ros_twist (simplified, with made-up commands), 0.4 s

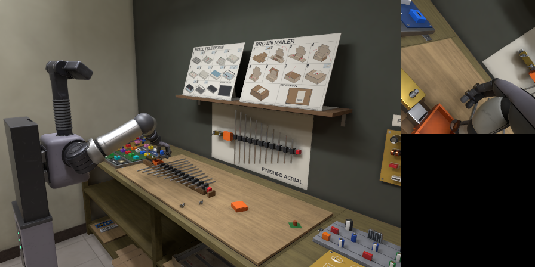R 575 54 80, 3 0 -100, 100 -1 3, 29, tips 12 18 105, 20 60 106, 5 60 105, -9 34 55. Base. Camera -235 -1265 572, 62 75 -22, 77 -64 0

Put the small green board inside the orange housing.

twist: {linear: {x: -0.024, y: -0.270, z: 0.018}, angular: {x: 0.02, y: 0.00, z: -0.50}}
gripper: {position: 0.021}
thumb: {thumb_x: 0.002, thumb_y: 0.025, thumb_z: -0.003}
index: {index_x: 0.000, index_y: -0.024, index_z: -0.002}
middle: {middle_x: 0.000, middle_y: -0.021, middle_z: -0.002}
ring: {ring_x: 0.000, ring_y: 0.000, ring_z: 0.000}
cmd_vel: {linear: {x: 0.000, y: 0.000}, angular: {z: 0.000}}
